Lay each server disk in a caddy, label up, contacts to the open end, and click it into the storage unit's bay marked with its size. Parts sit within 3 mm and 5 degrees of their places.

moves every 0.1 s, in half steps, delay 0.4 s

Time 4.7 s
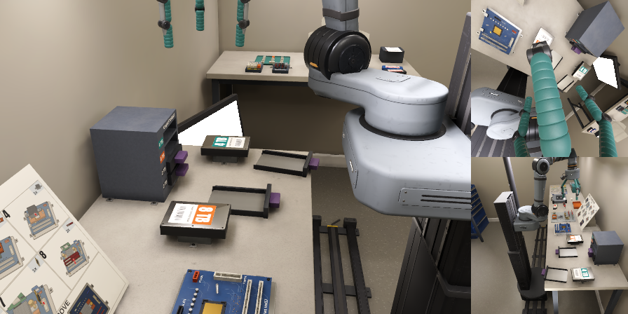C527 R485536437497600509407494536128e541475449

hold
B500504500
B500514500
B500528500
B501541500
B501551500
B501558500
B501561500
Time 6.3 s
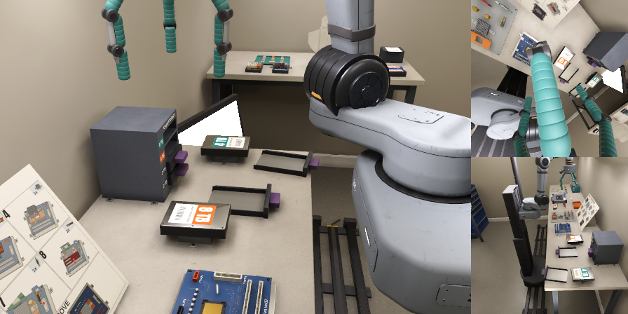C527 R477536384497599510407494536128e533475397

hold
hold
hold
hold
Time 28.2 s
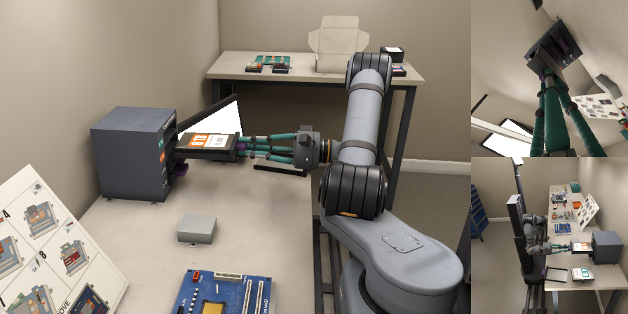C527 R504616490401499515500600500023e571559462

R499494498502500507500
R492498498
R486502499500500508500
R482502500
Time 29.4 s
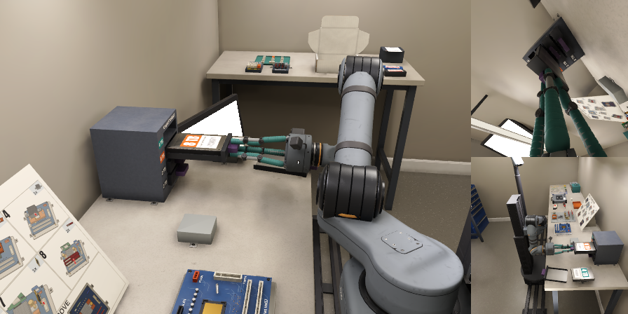C527 R498617490401497516497600500023e567562463

hold
hold
R500492498
hold
hold
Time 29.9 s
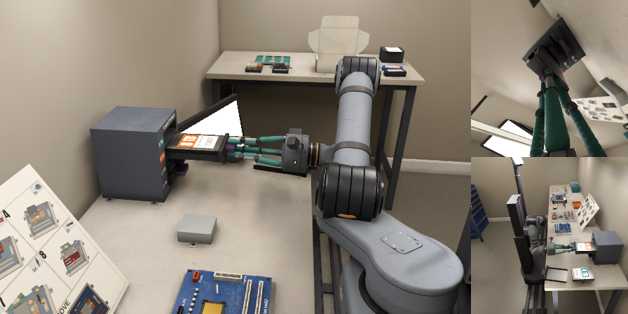C527 R496617490401497516497600500023e566562464

hold
R481496502
R460496505
R438498508501500506500
R430498510
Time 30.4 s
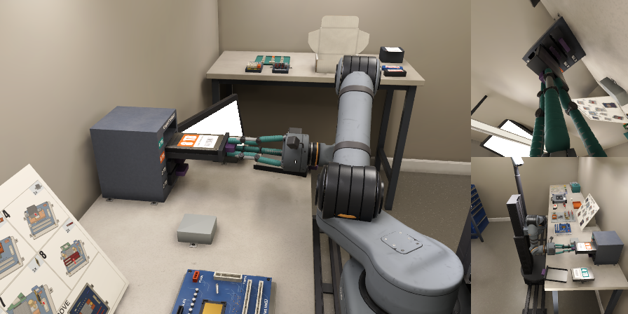C527 R496617490401497516497600500023e566561463

R427498511
R427498511
R427498511
R430498510501500506500
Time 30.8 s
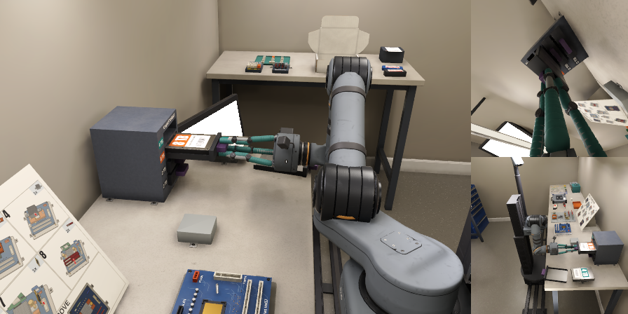C527 R487617491401497516497600499023e556562464

R442500509
R457500506
R470498505
R477498503
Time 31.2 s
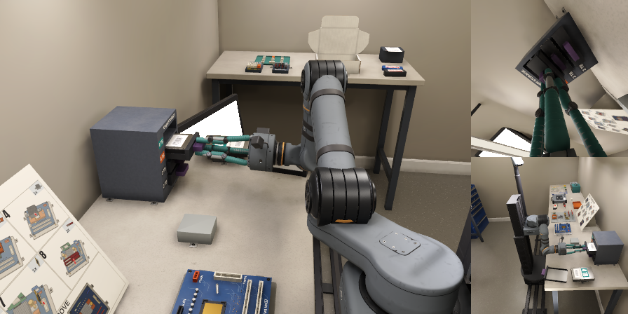C527 R471618494401497516497600499023e543564463

R479498503
R479500503
R472500504
R468500505501500506500
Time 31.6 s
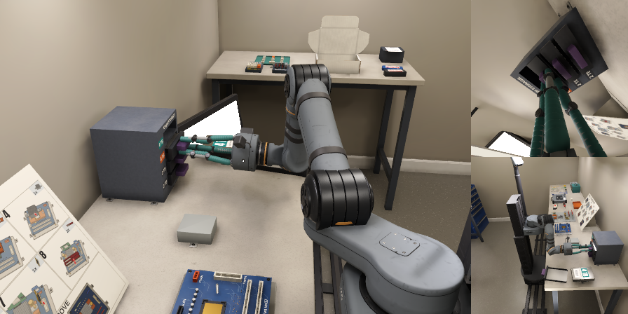C527 R463618495401496516496600499023e537565462

R468500505
hold
hold
R477500503
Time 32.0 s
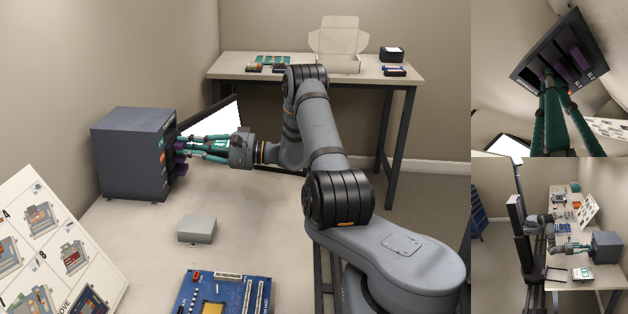C527 R462618495401497516497600499023e536566462

R487500501
R496500499
R502500499
R505500497
hold
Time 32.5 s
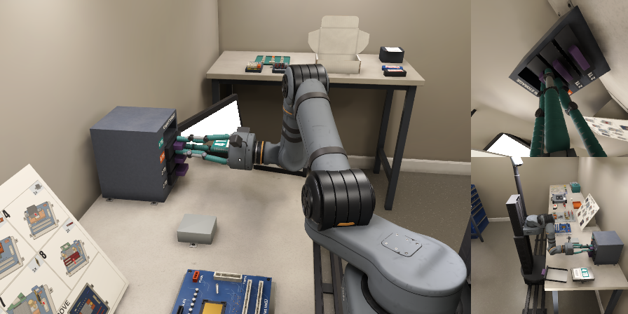C527 R462618495401497516497600499023e536565462

hold
R502502499500500500515
R500504498
hold
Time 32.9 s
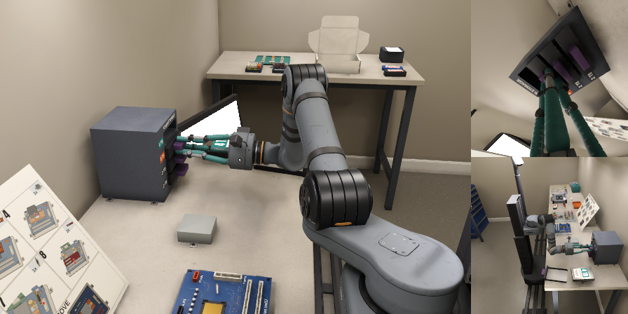C527 R462618495401497516497600499023e537565462

R504502501500500502500
R521500497e519496513
R545500494500500500509e537494515
R565496493e551492508
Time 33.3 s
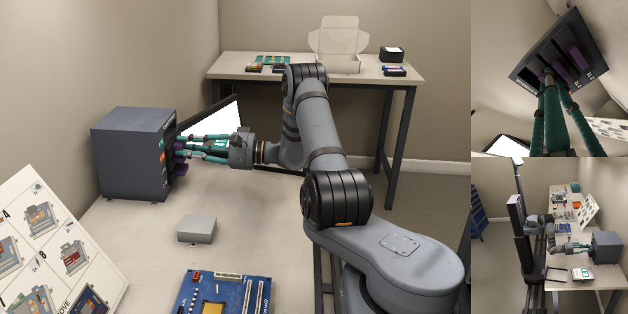C527 R462618495401497516497600499035e537565462

R572490491500498500518
R565468502499492496500
R552446517496486491521
R533428533495480486500
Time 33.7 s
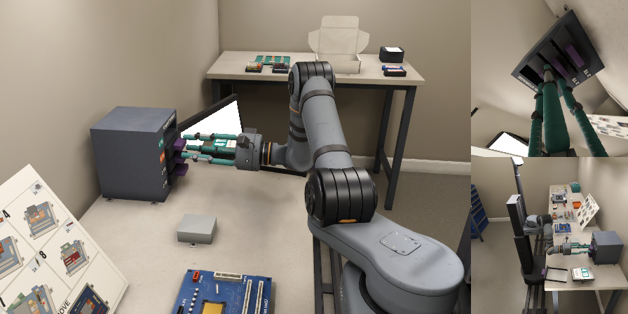C527 R470618494401497516497600499047e543564464

R517424541496476485518
R509444547495478480500
R510470552495482478522
R510492554496486476500
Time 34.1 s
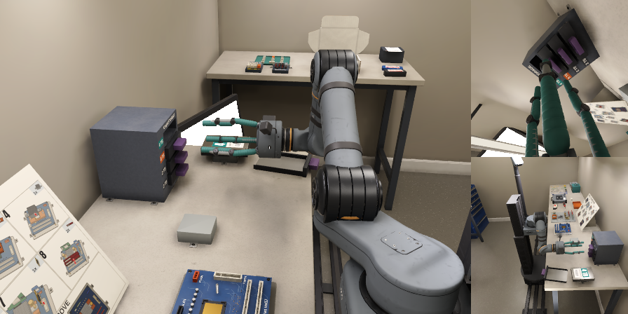C527 R481608497400503507503600497072e553555461

R510506554496490474519
R511514556498496473500
R511520558501500471522
R512528561505506470500
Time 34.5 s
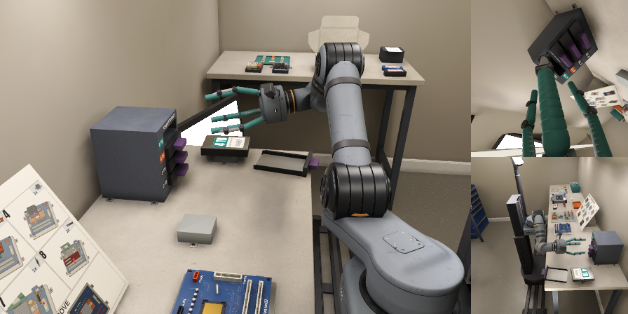C527 R483600508403520491521598495097e555556463

R513536567508512469512
R513548575510520469500
R514558578511526472500
R511552564510524478500
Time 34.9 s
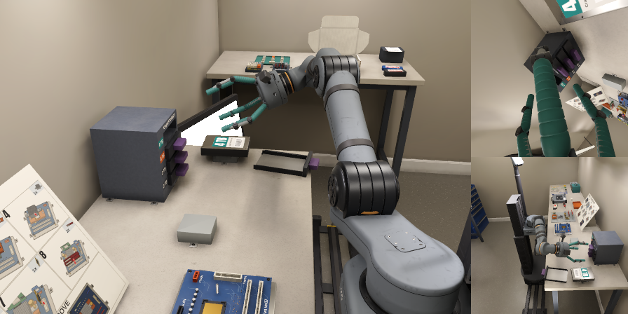C527 R486605520410542488542590495123e555565470

R508536545508518485500
R504520526506510491500
hold
hold
